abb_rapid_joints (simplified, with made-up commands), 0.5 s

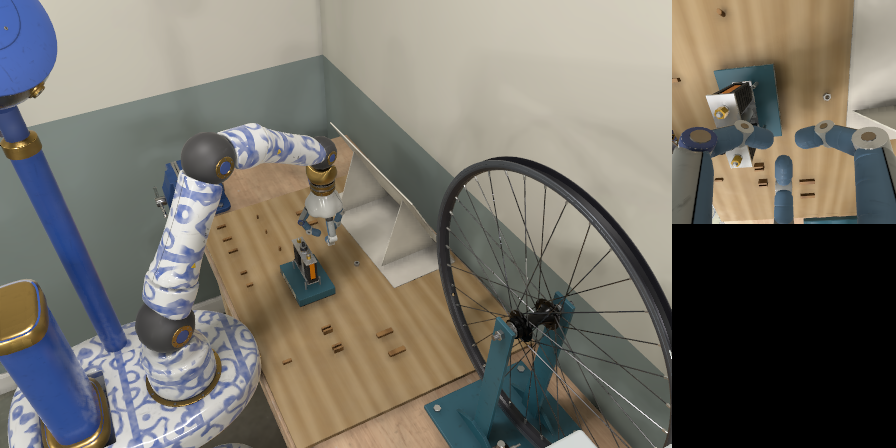R joints -24 26 0 98 0 57 61, 485 193 152, -1 -1 -100, 81 -59 0, 24, tips 0 -20 132, 18 10 132, -17 10 132. Torso joints 582. Base. Camera 87 -810 1140, 29 69 -66, 90 -43 -4
MoveAbsJ [-24.3,25.6,0.2,97.6,-0.2,57.4,60.7], v10, fine, tool0;
g_MoveTo 24.2;
Set_thumb [0.0,-19.9,132.1];
Set_index [17.7,10.1,132.3];
Set_middle [-17.5,9.8,132.4];
Set_torso [582.0];
Set_base [0.0,0.0,0.0];

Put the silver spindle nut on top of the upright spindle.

MoveAbsJ [-16.0,43.6,7.8,80.7,-6.5,56.4,21.7], v300, fine, tool0;
g_MoveTo 24.5;
Set_thumb [0.0,-19.8,132.1];
Set_index [18.4,10.1,132.2];
Set_middle [-17.6,9.9,132.4];
Set_base [-0.1,-0.2,0.0];
